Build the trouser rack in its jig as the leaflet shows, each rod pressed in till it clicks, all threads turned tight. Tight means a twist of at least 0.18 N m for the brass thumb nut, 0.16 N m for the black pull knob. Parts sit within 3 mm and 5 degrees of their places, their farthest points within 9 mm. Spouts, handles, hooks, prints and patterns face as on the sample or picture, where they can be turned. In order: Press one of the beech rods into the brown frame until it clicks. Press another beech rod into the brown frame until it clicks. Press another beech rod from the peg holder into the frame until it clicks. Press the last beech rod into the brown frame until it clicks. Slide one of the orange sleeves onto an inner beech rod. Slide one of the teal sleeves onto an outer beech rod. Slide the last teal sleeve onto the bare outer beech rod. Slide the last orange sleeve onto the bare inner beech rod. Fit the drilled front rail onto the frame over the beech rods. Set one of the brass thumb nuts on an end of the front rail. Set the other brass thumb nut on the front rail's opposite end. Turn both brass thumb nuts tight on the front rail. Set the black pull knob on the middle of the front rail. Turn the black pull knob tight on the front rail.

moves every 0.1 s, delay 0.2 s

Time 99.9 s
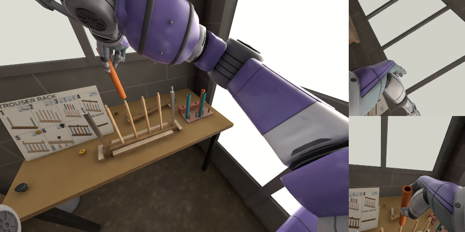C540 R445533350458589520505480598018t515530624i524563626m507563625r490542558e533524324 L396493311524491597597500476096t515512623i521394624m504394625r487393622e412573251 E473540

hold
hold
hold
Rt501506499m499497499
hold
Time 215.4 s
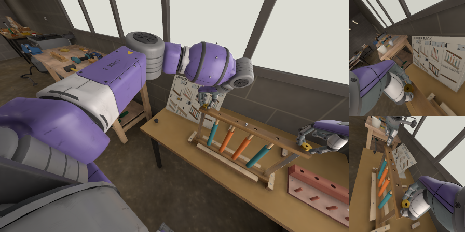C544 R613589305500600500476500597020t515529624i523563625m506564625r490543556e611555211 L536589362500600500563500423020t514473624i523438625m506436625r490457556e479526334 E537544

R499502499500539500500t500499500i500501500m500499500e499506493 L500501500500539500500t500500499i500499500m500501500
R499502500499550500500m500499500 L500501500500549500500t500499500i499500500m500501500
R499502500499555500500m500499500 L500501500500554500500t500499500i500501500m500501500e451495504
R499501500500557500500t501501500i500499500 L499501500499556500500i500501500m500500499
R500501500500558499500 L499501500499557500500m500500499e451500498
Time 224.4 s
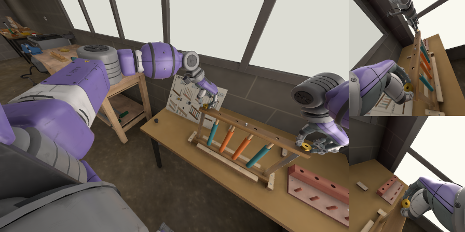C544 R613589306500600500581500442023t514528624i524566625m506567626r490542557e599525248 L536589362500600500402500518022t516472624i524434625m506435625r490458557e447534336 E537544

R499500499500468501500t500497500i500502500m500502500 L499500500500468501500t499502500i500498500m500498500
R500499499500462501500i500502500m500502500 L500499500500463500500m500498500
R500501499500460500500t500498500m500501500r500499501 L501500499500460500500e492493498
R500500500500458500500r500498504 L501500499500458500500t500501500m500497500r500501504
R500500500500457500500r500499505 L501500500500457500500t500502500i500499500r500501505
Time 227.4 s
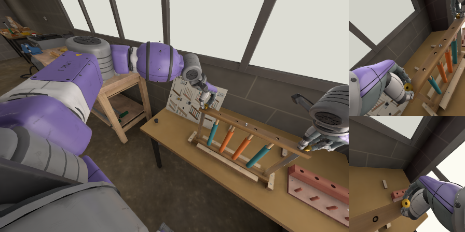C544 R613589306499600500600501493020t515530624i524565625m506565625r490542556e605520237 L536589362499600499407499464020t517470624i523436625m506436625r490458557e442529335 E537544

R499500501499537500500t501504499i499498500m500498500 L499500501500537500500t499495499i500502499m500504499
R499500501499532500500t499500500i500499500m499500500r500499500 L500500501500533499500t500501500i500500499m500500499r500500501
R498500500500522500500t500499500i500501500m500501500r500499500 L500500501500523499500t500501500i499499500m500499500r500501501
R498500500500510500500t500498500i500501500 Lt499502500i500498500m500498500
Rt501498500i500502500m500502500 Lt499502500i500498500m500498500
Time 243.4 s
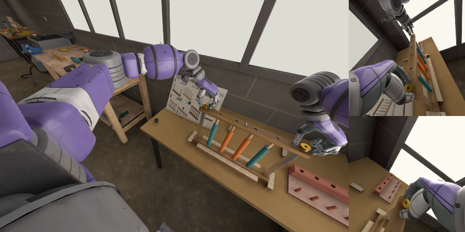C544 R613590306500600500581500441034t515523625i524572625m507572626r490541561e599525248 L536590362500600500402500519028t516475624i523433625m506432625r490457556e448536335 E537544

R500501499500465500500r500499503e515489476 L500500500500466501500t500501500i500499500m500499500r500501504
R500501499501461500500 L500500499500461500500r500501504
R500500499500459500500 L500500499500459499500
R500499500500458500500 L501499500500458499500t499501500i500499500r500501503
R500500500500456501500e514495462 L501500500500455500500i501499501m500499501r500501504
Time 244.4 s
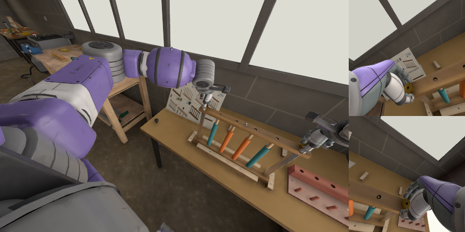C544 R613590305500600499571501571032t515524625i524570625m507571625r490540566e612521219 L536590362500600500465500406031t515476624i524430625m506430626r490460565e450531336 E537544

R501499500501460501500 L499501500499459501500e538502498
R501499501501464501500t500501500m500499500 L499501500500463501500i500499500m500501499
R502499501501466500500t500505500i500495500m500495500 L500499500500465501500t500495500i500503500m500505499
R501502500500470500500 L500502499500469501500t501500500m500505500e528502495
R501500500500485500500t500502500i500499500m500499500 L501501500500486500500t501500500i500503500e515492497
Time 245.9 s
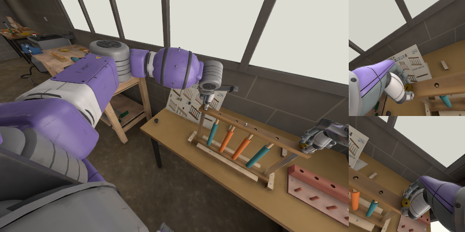C544 R613590305499600500577500564021t515530624i524565625m506566625r490540559e611518219 L536590362499600500457500410020t517471624i523436624m506436624r490460560e450530336 E537544

R499500501499546500500t502507499i499497499m500497499r500501498e485501540 L498500502499546499500
R499500500500543500500t502504499i499498499m500498499r500502499 L499500502500543500500t498486496i500504499r500499498
R499500500499543500500t502503499i499499499r500501501 L499500502500542500500t498487496
R499500501499542500500t501503499r500500503 L499500502500541499500t497488497m500506498
R499500501499538500500t500502500i500499500m500499500r500499501e483507529 L499500502500538499500t499494498i500502499m500503499
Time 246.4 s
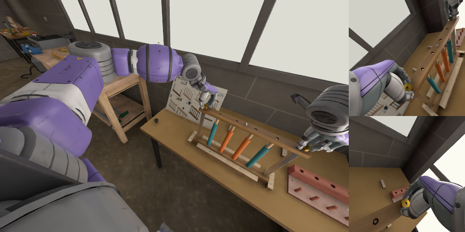C544 R613590305500600501600500493022t516529625i524566625m506566625r490542557e606518235 L536590362499600500407499464020t517471624i523436625m506436624r490458557e442531335 E537544

R499499501499533500500t499500500i500499500m500500501r500500498 L500500502500534499500t501500500i499500500m500501500r500501501
R499499500499517500500t500499500i500501500m500501500r500500498 Lt500501500i500499500m500499500
R500500500500494500500t500498500i500501500m500501500 L500500501500496500500t499501500i500499500m500498500r500500501
R500500499500475500500t500497500i500502500m500502499 L499500501500476500500t498501500i500498500m500497500
R500500499500464500500t500497500i500502500m500503500 L499500500500464500500t499502500i500498500
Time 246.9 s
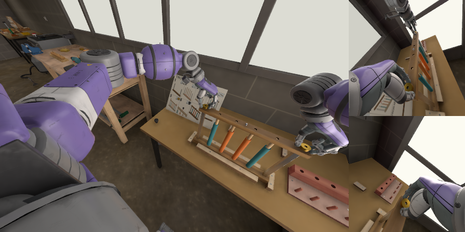C544 R613590306500600500586500449025t515528625i524568625m506568626r490542557e599522247 L536590362500600500400500510024t519473624i523434625m506434625r490459557e446535335 E537544

R500500500500461500500t500496500i500502500r500499502e515489472 L500500500500461500500t499502500
R500500500500459500500m500501500r500499505 L501500499500459500500i499499500
R500500499500457500500t500499500r500498506 L501500500500457500500
R500500499501455501500r500499506e516497461 L501499500500454499500m500499500r500500501
R500500499501452501500r500500504 L501499501500450499500t499501500i501500500r500501504
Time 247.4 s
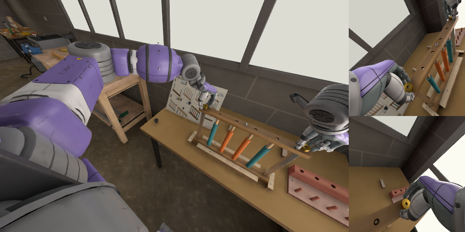C544 R613590305500600499598500517032t515523625i524570625m506570626r490541561e607518232 L535590362499600500417499444028t517475624i523431625m506432625r490458557e443530335 E537544

R500500500500448500500r500500503 L501499501501447500500t498501500i501499500m500498500r500501506
R501500500500448500500e509502462 L501499501501447500500t498501500r500501506
R501500499500450501500e505497471 L501500500500449500500
R501500499501456501500 L500500501500456500500r500500502
R501501500501462501500 L500502500500461501500m501500500r500500501
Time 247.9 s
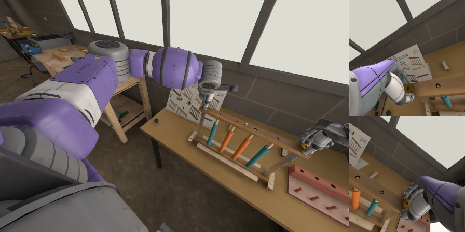C544 R612590305500600499548501588032t515523625i524570625m506570626r490540566e612518213 L536589362501600500493500400031t515476624i523430625m506430625r490460564e458531337 E537544

R502499501501465501500 L500500500500464501500
R502499501500467500500t500505500i500495500m500495500 L501500500500467501500i500503500m500504500r500500501e531502495
R501500500500468500500t500505499i500498499m500497499 L500501500499468501500
R500500500500481500500t500502500i500499500m500498500 L500501500500481500500m500504500e518494496
R500501500500503500500t500502500i500499500m500498500 L500501499500504500500t500498500i500498500m500499500
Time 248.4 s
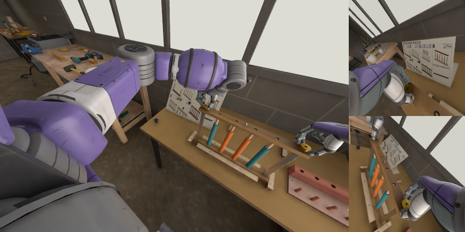C544 R613590305500600499492501600027t515526625i524568625m506568626r490540566e614521210 L536590362500600500549500413029t515476624i523432625m506432625r490460566e472533335 E537544

R499499500500522500500t500508498i499495499m500495499r500501498 L499499500500522500500t501492499i500501500m500502500r500500499
R498500499500531500500t501515496i499492498m500493497r500500497e499489497 L498500500500531500500t501486497i499505499m500505498r500500497e473493505
R498500500500534500500t502516495i499492498m500492497r500500497e500497499 L499500500500535500500t501482495i499508498m500508497
R499500500500537500500i499492498r500500497 L499500500500538500500r500500497
R499499501500543499500i499491498r500500497 L499500501500543500500t499483495i500505499m500507498r500500497
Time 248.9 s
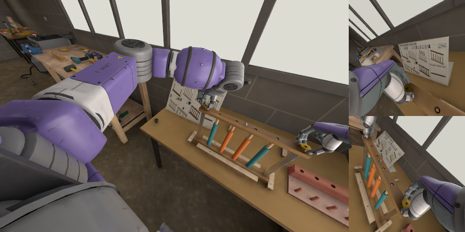C544 R613590305499600499514501599021t514530624i524566625m506565625r490540564e613520210 L536590362500600500530500404022t517472624i523435624m506435624r490460564e470530336 E537544

R499499501500549499500r500500497 L499499501500548500500r500500497
R499499501500552499500t503513496r500501497 L498499501500552500500r500500497
R499499501500555499500t503512497i499493498r500501497e489496543 L499500501499555500500r500499497
R499499501499552499500t503510497m499494498r500501497 L499500502499552499500
R499499501499547499500t503509498i499495499m499495498r500501498 L498500502500548499500
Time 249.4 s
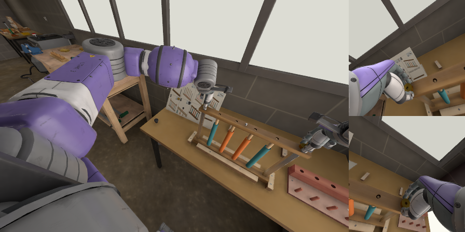C544 R613590305499600500582501558020t515530624i524566625m507565625r490541559e612520218 L536590362499600500451499413020t517471624i524436624m506435625r490460559e451529336 E537544

R499499501499543500500t502507499i499496499m500496499e484503538 L499500502500544499500t498485496r500499498
R500499501499542500500m500497499r500501499 L499500502500542499500
R499499501499542500500t502506499i499496499r500501499 L499500502500541499500t498487496
R499500501499538499500t501504499i500498499m500499499 L499500502500538499500t499493498i499503499m500504498
R499500501499533499500t500501500i500499500m500499500r500499501e485506524 L500499501500534499500t500499500i500501500m500501500r500500501
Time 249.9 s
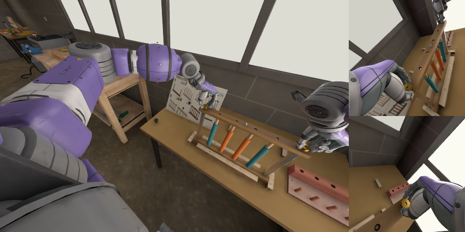C544 R613590305499600500596501473021t515529624i524566625m506565625r490543556e603522241 L536590362499600500401499484020t518470624i524436625m506435625r490458556e443532335 E537544

R499500500500524500500t500499500i500501500m500501500r500499501 L500499501500526499500t500501500i500499500m500499500
R499499500500512500500t500498500i500502500m500501500 Lt499502500i500499500m500499500
Rt501498500i500502500m500502500 L500500501500504500500t499502500i500498500m500498500
Rt500497500i500503500m500502500 L500500500t499502500i500498500m500498500
R500501500500500500500t500497500i500502500m500502500
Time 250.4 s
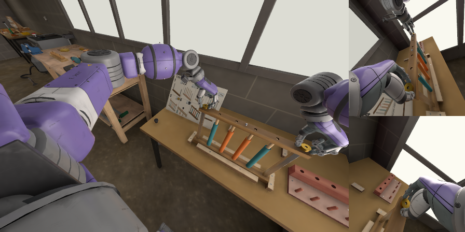C544 R612590305500600500581500441025t515527624i524568625m506567625r490542557e599524248 L535589362500600500402500519024t518473624i524434625m506433625r490458557e447535335 E537544

Ri500501500m500502500r500499504 Lt499502500m500498500r500501501
R500500500500495500500r500499505 L500500500500495500500t498502500i500499500r500502505
R500499500500484500500t500499500r500498506 L500500500500484501500i500499500r500501505
R501499500500473500500r500499505 L500500500500473501500t498501500i500499500r500501506
R501500500500465500500r500500504 L500500499500465500500r500500504
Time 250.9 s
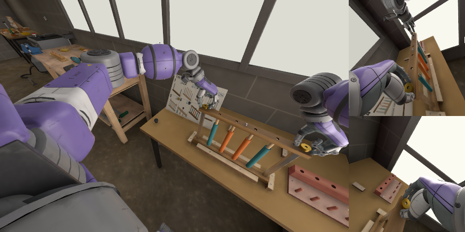C544 R612590305500600500583500445031t515524624i524570625m506570626r490541561e599524247 L535590362500600500401500515029t517475624i524432625m506430625r490459560e447535335 E537544

R500500499500462500500e514490473 L500500499500461499500t499501500i500499500r500500503
R500500499500459500500 L500500499500459499500
R500500500500457500500r500500501 L501500499500457500500
R500501499500456501500e515497463 L501501500500455500500
R501500500500452501500 L502499501500450500500
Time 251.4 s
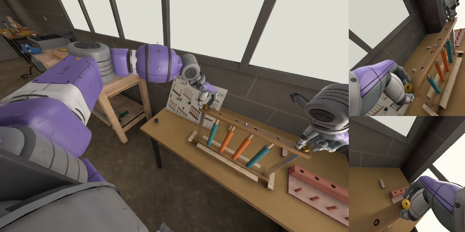C544 R613590306500600499599500515031t515524624i524570625m506570626r490540566e608520232 L535590362499600500416499446031t515476624i524430625m506430625r490460566e442530335 E537544

R501500500501447501500 L501499502500446500500
R500500499501447501500e510503460 L501499501501446500500
R501500499500448501500e505498470 L500500501501447500500
R501500500500453500500 L500500500501452500500
R502499501501460501500e501501489 L500500500500459501500
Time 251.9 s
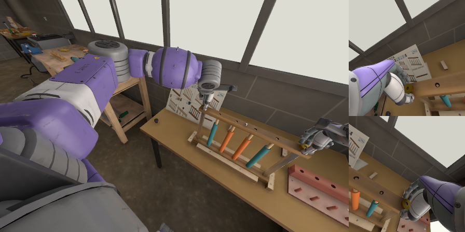C544 R612590305500600498548501588031t515524624i524570625m506570626r490540566e613520213 L536590362501600500493500400031t515476624i524430625m506430625r490460566e458531337 E537544

R501501500501464501500t500501500m500499500 L499502500499462501500i500499500
R502499501501467500500t500502500i500498500m500498500 L500500500500466501500t500496500i500503500m500505500
R501500500500469500500t501506499i499497500m500497499r500500499 L500501499500470501500e528501495
R500500500500485500500t500502500i500498500m500497500r501500500 L500500500500486500500t500496500i500504500e514491498
R499500500500507500500t500503500i500499500m500498500r501500500 L500499501500508500500t500499500i500499500m499500500
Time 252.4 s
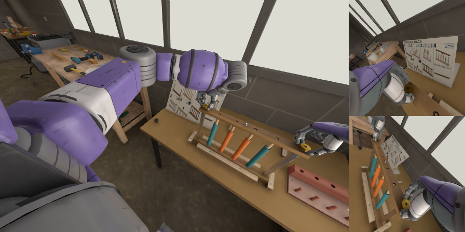C544 R613590305500600499486501599027t515526624i524568625m506568625r490540566e614524211 L536590362500600500555500417026t515474624i524432625m506434625r490460566e475533335 E537544

R499499500500525500500t501509498i500496499m500496499r500500498 L499499500500525500500t501493499i499501500m500503499r500500499
R498499500500533500500t501516495i499493498m500493497r499500497 L499499500500533500500t501486496i499505499m500506497r500500497e472493504
R498500500500534500500t502517495i499493498m500493497 L499500500500535500500t501483495i499507498m500507497
R499499501500536500500t503516495i499492498m500492497r500500497 L499500501500537500500r500500497
R499499502500542499500r500500497 L499500501500542500500t500483495i499505499m500509497r500500497
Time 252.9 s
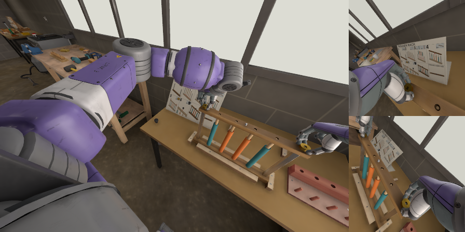C544 R613590305499600499516501599021t514530623i524566625m506565625r490540564e614520210 L536590362500600500527500404021t517471624i523435625m506436625r490460564e470529336 E537544

R499499502500547499500 L499500501500546500500
R499499502500552499500r500501497 L499500501499552500500t499484495r500500497
R499499502500555499500t503514496i499493498e488496544 L499500501499555500500t499485496i500505499
R499499502500551499500m500494498r500501497 L499500501499552499500t498487496i500504499m499507497r500499497
R499499502499547499500t503513497i499494499 L498500501500548499500t498489497i500503499m499506498
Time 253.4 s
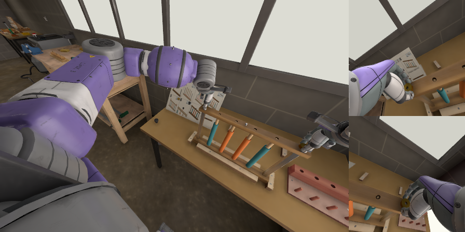C544 R613590305499600500588501548020t514530624i524565625m506564624r490541559e610518224 L536590362499600500441499419020t517471624i523436625m507436625r490459559e447530336 E537544

R499499501499543500500t503512497i499495499r500501498e483502538 L499500501500543499500t498491498i500502500m500505499r500499498e490500498
R500499501499541499500t503511497m499495498 L499500501500540499500t498493498r500499499
R500499501499541499500t502509498i499496499m499496499r500501499 L500500502500541499500i500502499
R500499501499539500500t501505499i500498500m500498500 L500500502500540500500t498496499i500501500m500504499e512519502
R500499501500535500500t500501500i500499500m501500500 L500500501500536499500t500499500m500501500
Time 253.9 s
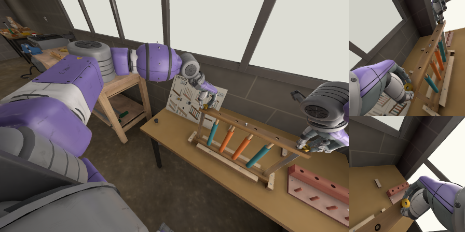C544 R613590305500600500598500479021t515529624i524565625m506564625r490542556e604518239 L536590362499600500403499477021t517471624i524435625m507435625r490458556e442530335 E537544

R499499501500525500500t500499500i500501500m501501500r500499501 L500500500499525499500t500501500i500499500m500499500r500501500
R499500500499502500500t500499500 L499500500499502500500t500501500
R499500500499480500500t501498500i500502500m500502500e507492489 L500500500500481501500t499502500i500498500m500498500
R500500499500466500500t500498500i500502500 L499500500500467500500t499502500i500497500m500497500
R500500499501461500500t500497500i500503500m500503499 L500500500500461500500t500503500i500497500m499497500
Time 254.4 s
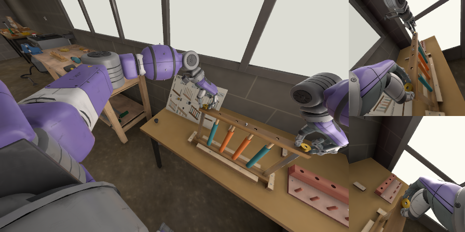C544 R613590306499600499588500453025t514527624i524568625m507567625r490542557e600521246 L536590362499600500400499506024t517473624i524434625m507433626r490459556e445535335 E537544

R500499500501459500500i500501500e516490468 L501500499500458500500t500502500r500500501
R500500500500457500500 L501500499500456500500
R500500500500456500500r500499503 L501500500500455499500t499501500r500501505
R500501499500452500500t501499500m500500501r500499505e516499459 L501500501500451500500r500501506
R501500499500446501500r500499506 L501499501501446500500t498501500r500501506
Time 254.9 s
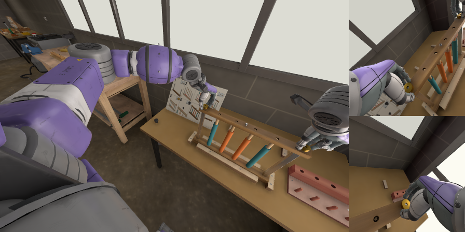C544 R613590306500600500599500517030t514525624i524569625m507570624r490542557e606517234 L535590362499600500417499444030t517475624i524431625m506430626r490459557e442531335 E537544

R501500499500447501500i500501500r500499505e511502458 L501499501501446500500i500499500r500500504
R501500499501450501500r500500504e506499467 L501500500501449500500r500500503
R500499500501453501500 L500500501500452500500
R501500500500460501500 L500501500500459501500
R502500501500463500500r500500501 L500500500500462501500
